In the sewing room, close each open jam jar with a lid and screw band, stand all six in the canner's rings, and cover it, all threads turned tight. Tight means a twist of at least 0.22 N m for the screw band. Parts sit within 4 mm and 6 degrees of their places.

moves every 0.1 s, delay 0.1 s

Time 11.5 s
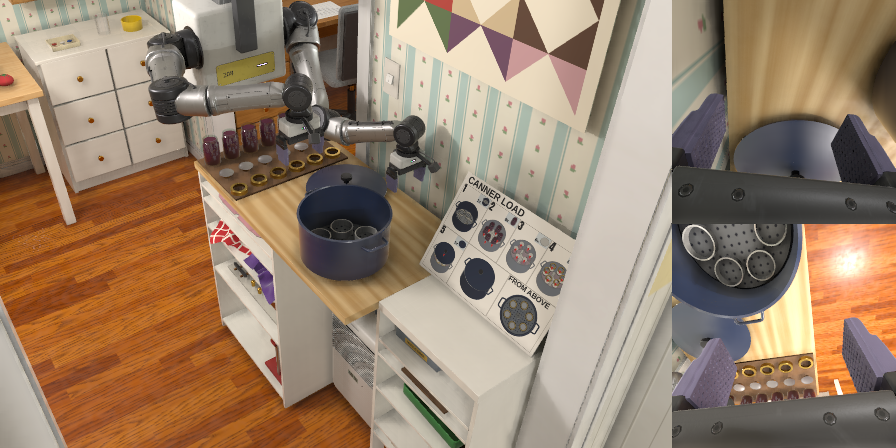C537 R472720618500600500417500444094e391684628 L549774663500600500417500444094e485747711

hold
R500497500 L500497500
R500490500e500491500 L500490500e500491500
R500482500e500482500 L500482500e500482500
R500478500e500477500 L501477499e500477500
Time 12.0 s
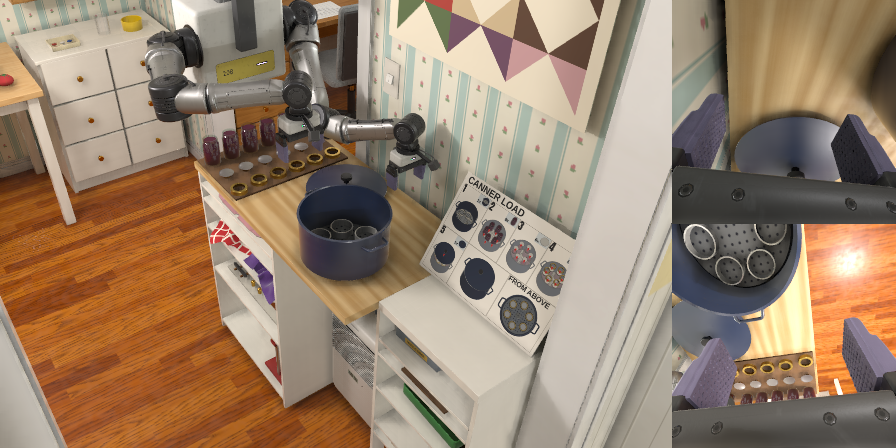C537 R472717618500600500417500444094e391682628 L548771663500600500417500444094e485746710

R500479500e500479500 L500479500e500479500
R500484500e500482500 L500484500e500481501
R500492500 L500492500
R500498500 L500498500
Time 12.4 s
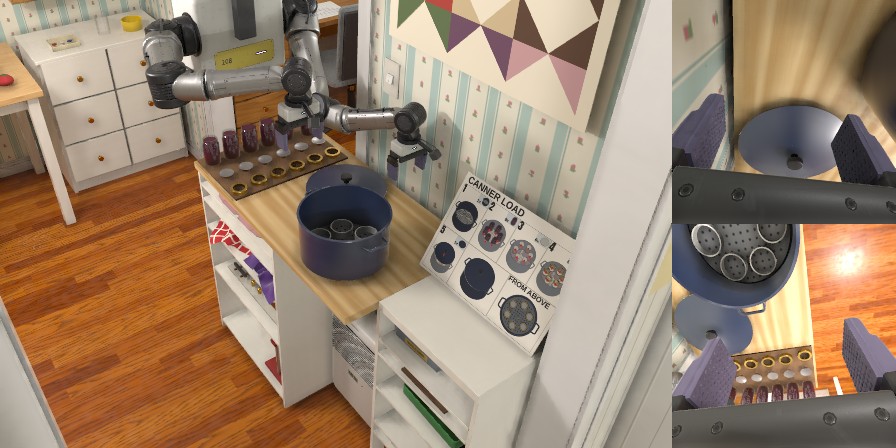C537 R472709618500600500417500444094e391673628 L549763663500600500417500444094e485737710

hold
hold
hold
hold
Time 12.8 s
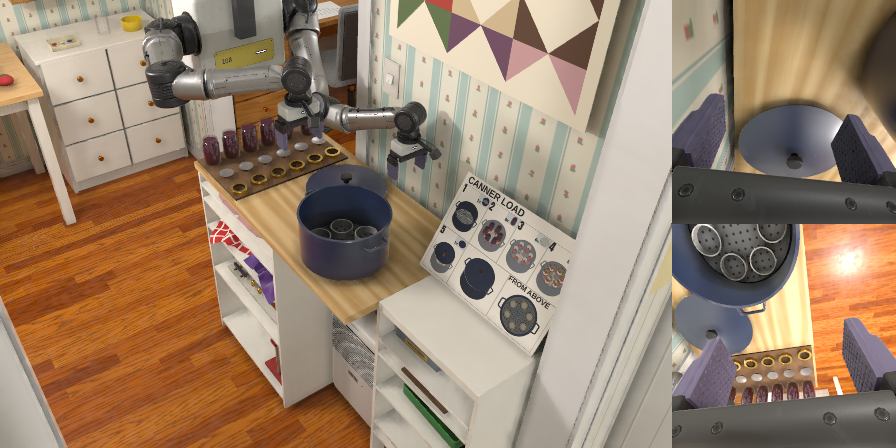C537 R472709618500600500417500444094e391673628 L549763663500600500417500444094e485736711

B500497503
B500489509
B500479516
B500470523
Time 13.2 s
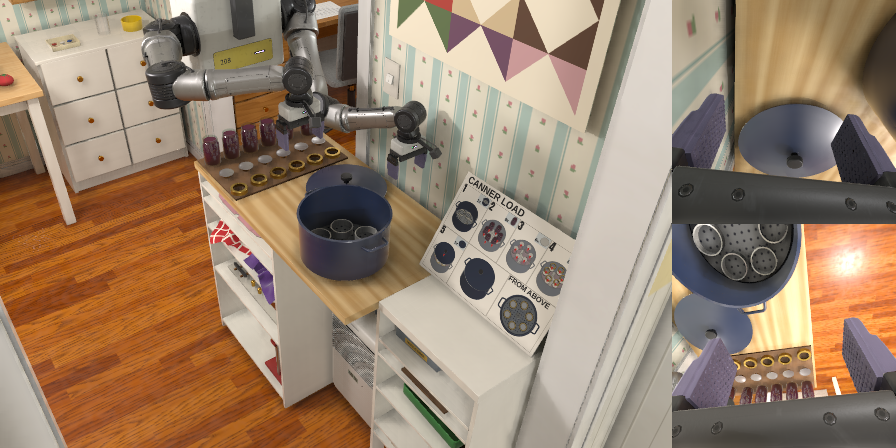C537 R472709617500600500419500442094e391673625 L548763664500600500419500442094e483736710

B499461530
B498453537
B496447542
B494441546
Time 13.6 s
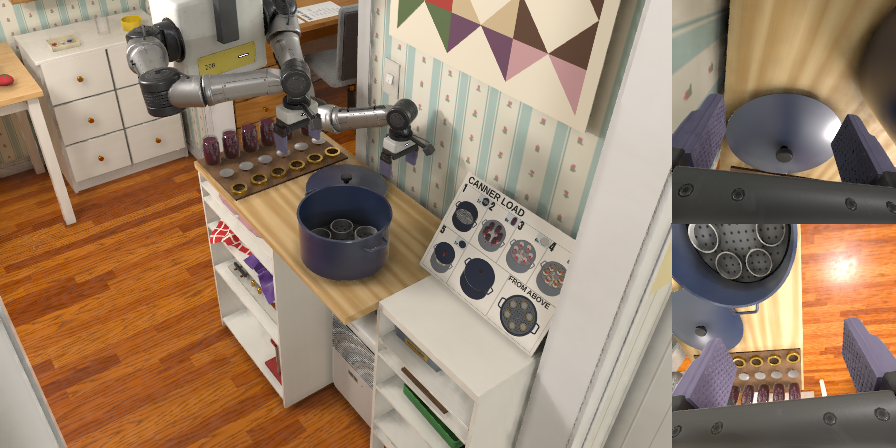C537 R471709614500600500424500435094e390673616 L542763668500600500424500435094e475736708

B492436549
B489434552
B486433553
B484433553
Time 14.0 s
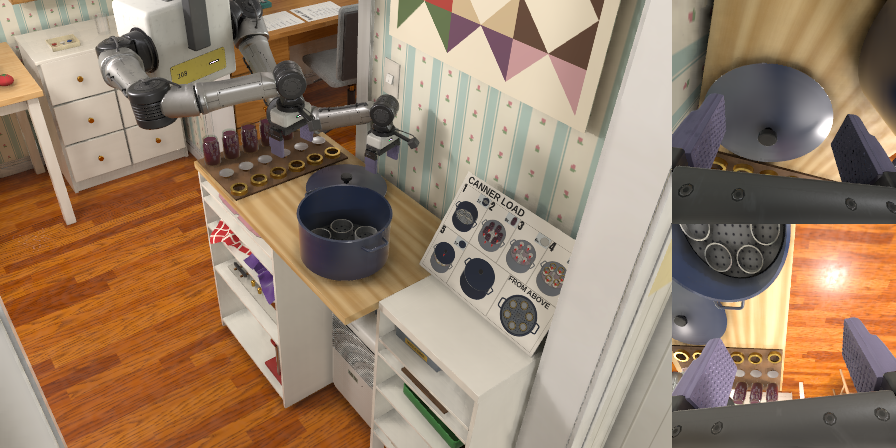C537 R467709611500600500435500424094e387673602 L529763674500600500435500424094e458736704

B481434552
B479437551
B478442548
B478448544
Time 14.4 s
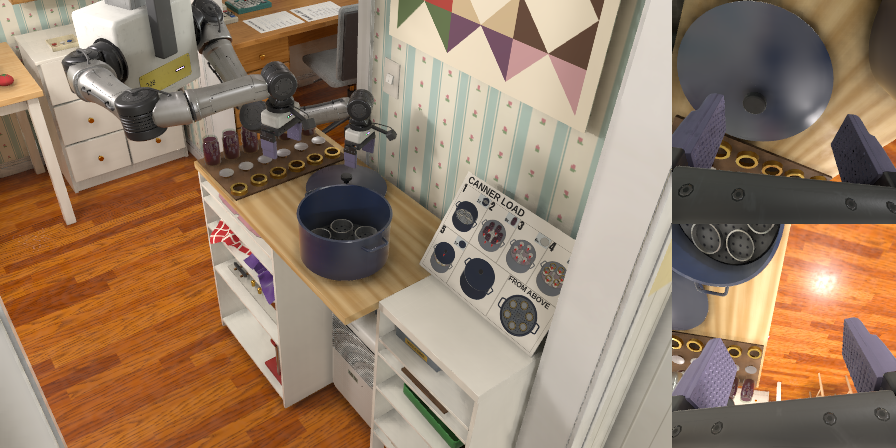C537 R460709611500600500447500415094e383673588 L512763683500600500447500415094e437736701

B479455539
B481462533
B484470527
B487478520
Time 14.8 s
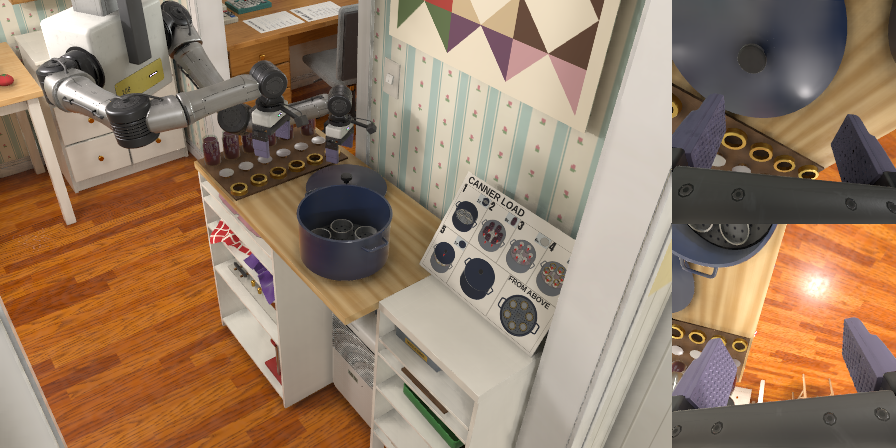C537 R454709612500600500457500410094e380673581 L497763690500600500457500410094e420736699

L501499501 B491486513
B496494506
B500499505
B501501511
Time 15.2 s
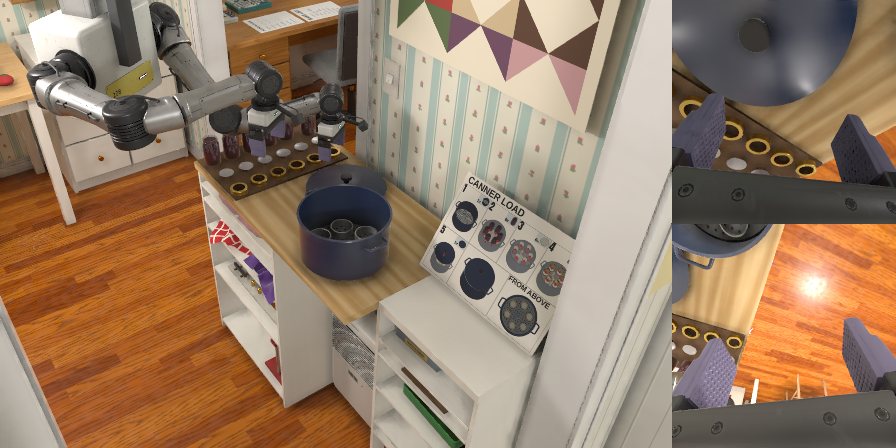C537 R452709613500600500460500408094e379673579 L493763692500600500460500408094e414736699

B500501521
B500500530
B500499538
B499499546
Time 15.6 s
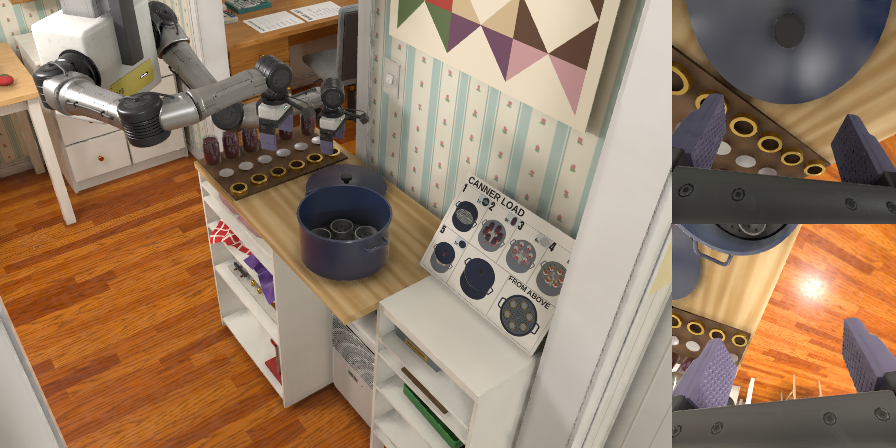C537 R458709623500600500466500406094e386673582 L494763704500600500467500406094e414736704

B499500554
B500500561
B501500566
B500500571
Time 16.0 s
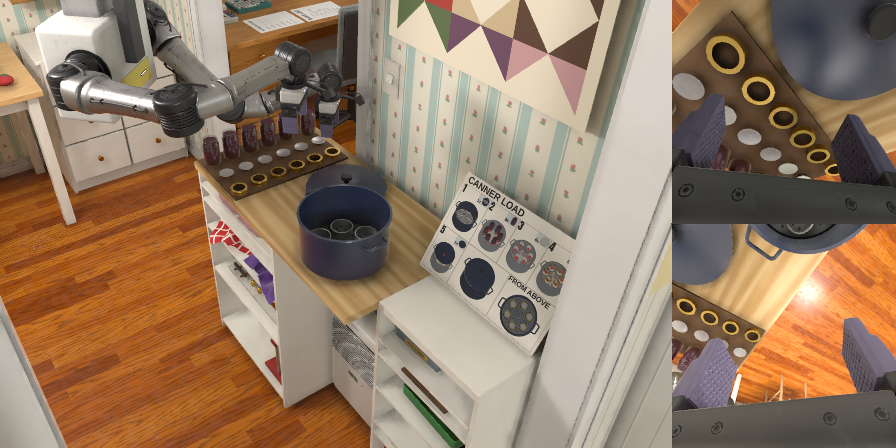C537 R470709646500600500483500402094e404673593 L491763732500600500483500402094e413736717

B500500576
B500500579
B500500581
B500500582
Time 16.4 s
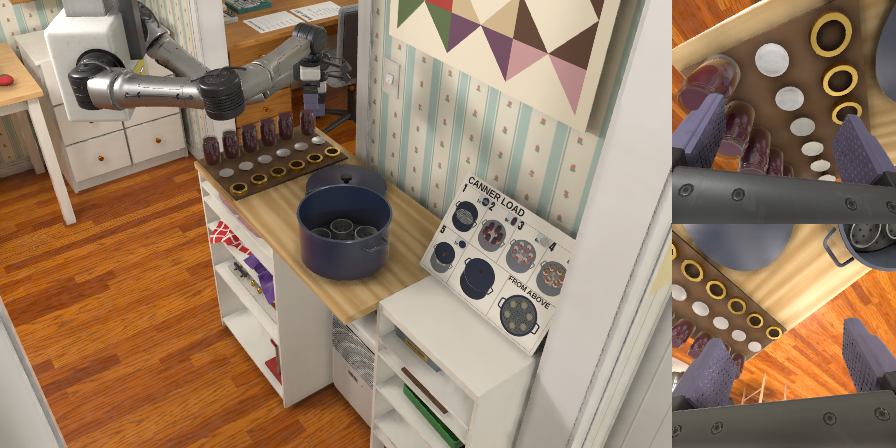C537 R479709680500600500506500400094e426673613 L480763769500600500506500400094e407736736

B500500582
B500500581
B500500580
B500500578
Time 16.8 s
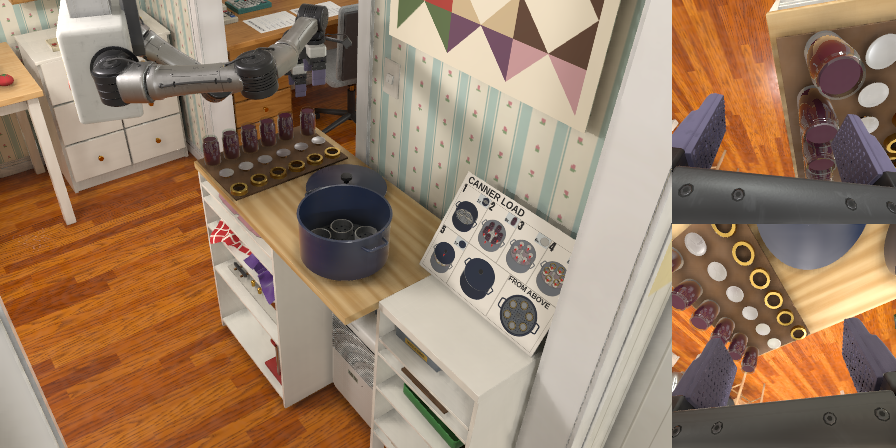C537 R479709718500600500530500405094e445673640 L459763804500600500530500405094e396736755

B500500574
B500500569
B500500563
B500500557
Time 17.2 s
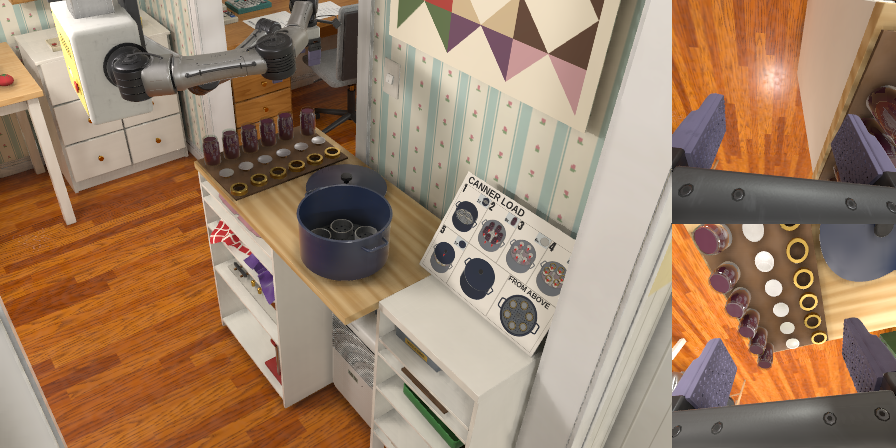C537 R472709750500600500550500413094e456673668 L433763830500600500550500413094e383736769

B500500550
B500500543
B500500534
B500500526
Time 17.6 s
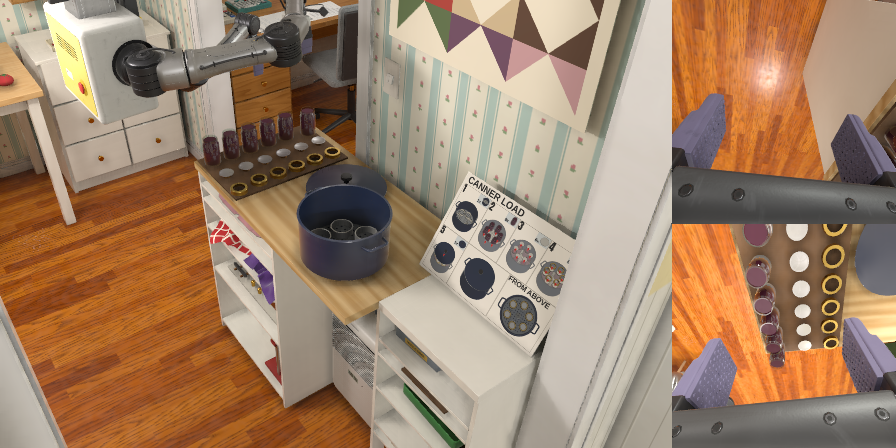C537 R464709771500600500562500421094e459673688 L414763844500600500562500421094e372736777

B500500517
hold
hold
hold
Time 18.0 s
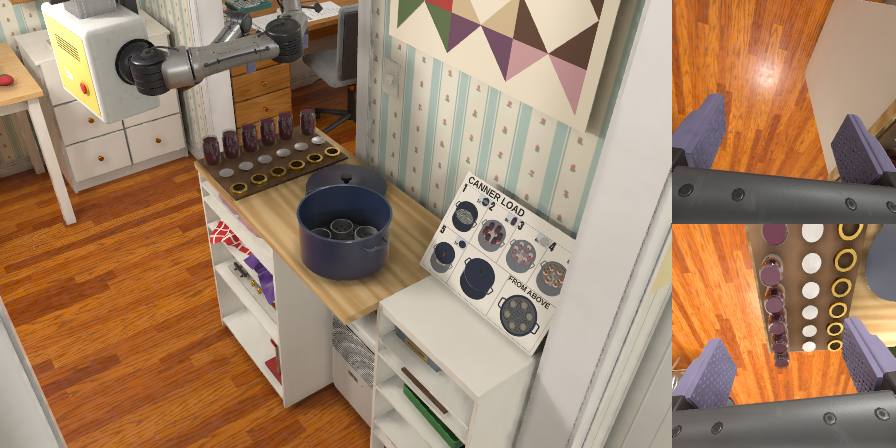C537 R461709776500600500565500424094e460673695 L408763848500600500565500424094e367736779

hold
hold
R501517496500501500493 L487499508
R503536492500501500483 L473497517
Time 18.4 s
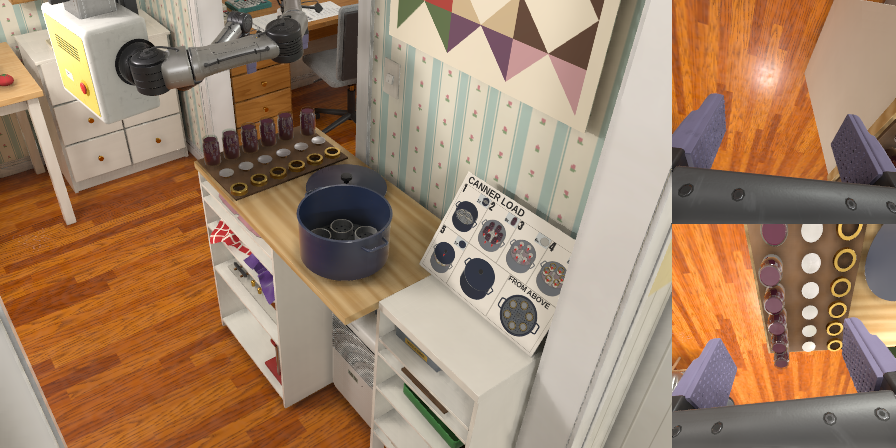C537 R461710776500600500565500424094e460673695 L408763848500600500565500424094e367736779

R503551490500502500500 L460496525
R503557489500503500477 L457496527
R504562487 L461497524
R504562486500502500492 L469497519
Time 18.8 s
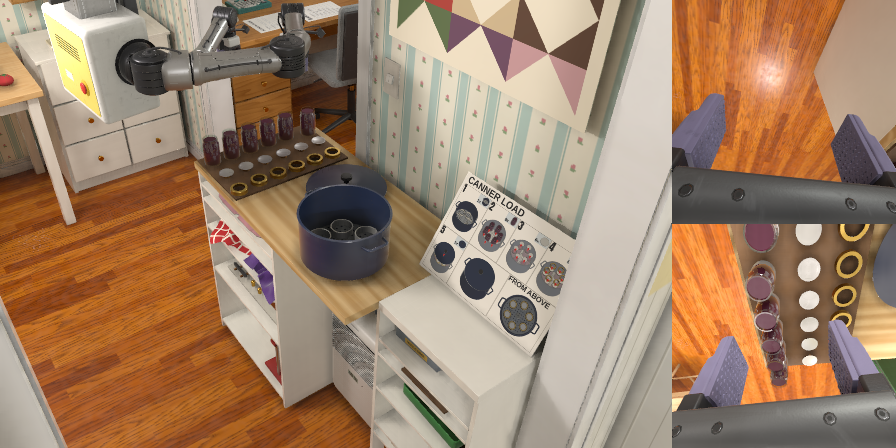C537 R462732772500600500562500422067e462683691 L391761858500600500565500424094e362740786

R504561487500503500500 L483498510
R505561488501503500500
R505562487501502500500
R504561486500502500500
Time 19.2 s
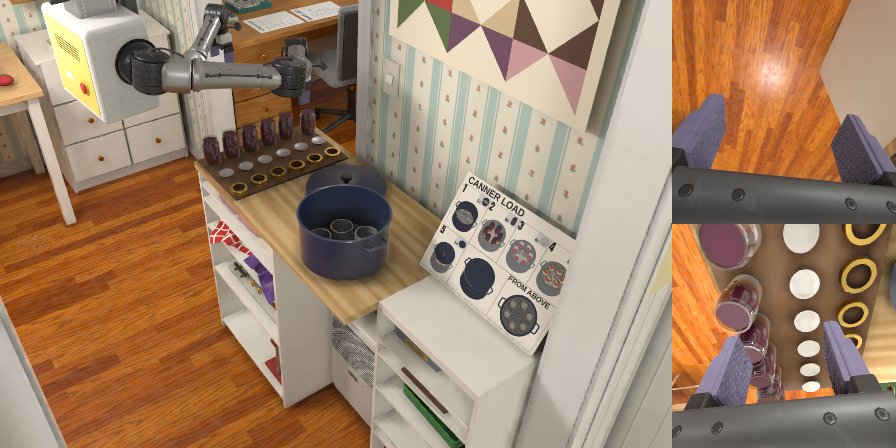C537 R464759766500600500559500419064e462696686 L385760862500600500565500424094e359741790

R503558488500502500500
R503552489500502500500
R503541491500502500500
R502528494
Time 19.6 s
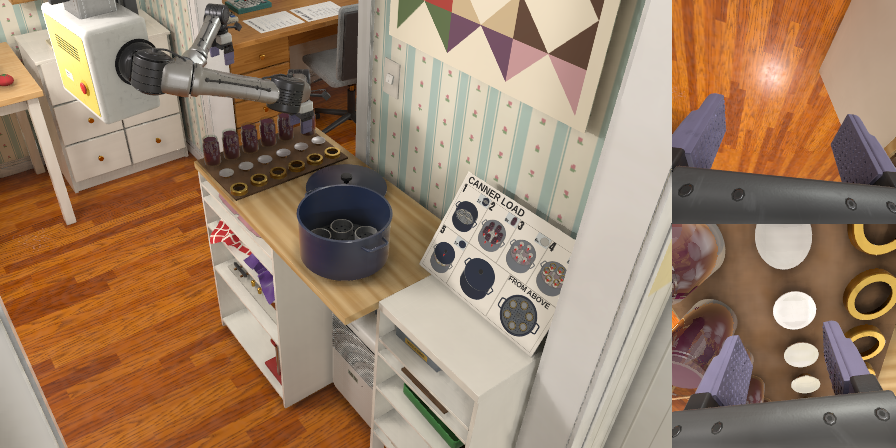C537 R465783761499600500557500418064e459709684 L385761862500600500565500424094e359741790

R501515497
hold
hold
hold
R500510497500500499500
